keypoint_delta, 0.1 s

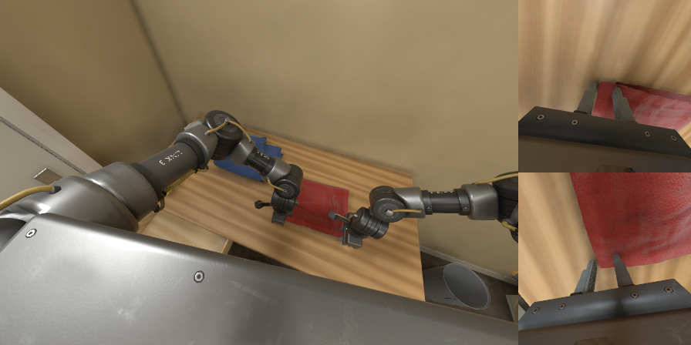R 333 716 180, 3 100 8, 30 -9 95, 31. L 85 717 259, 3 100 9, 29 -9 95, 30. Base. Head 12 56. Camera 1535, 0 83 56, 100 0 0

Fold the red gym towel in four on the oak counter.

R500502500 L500503500 B500500500 E500499
